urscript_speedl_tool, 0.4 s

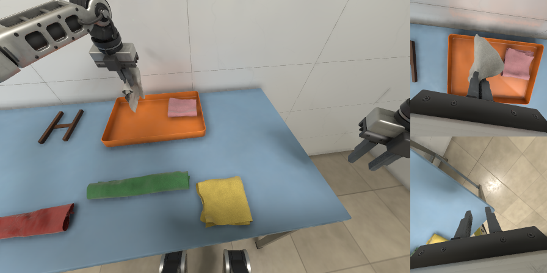R 370 313 200, 0 100 0, 85 0 -52, 30. L -260 281 495, -2 98 21, 100 1 2, 3. Base. Head 0 49. Camera 443, 0 75 66, 100 0 0

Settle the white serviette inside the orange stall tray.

speedl(in_tool([0.000, 0.000, 0.000, 0.00, 0.00, 0.00]), a=5) # right
rq_move(185) # right
speedl(in_tool([0.008, -0.004, 0.002, 0.03, 0.06, -0.57]), a=5) # left
rq_move(254) # left
set_base([0.000, 0.000, 0.000])
set_head([0.00, 0.00])
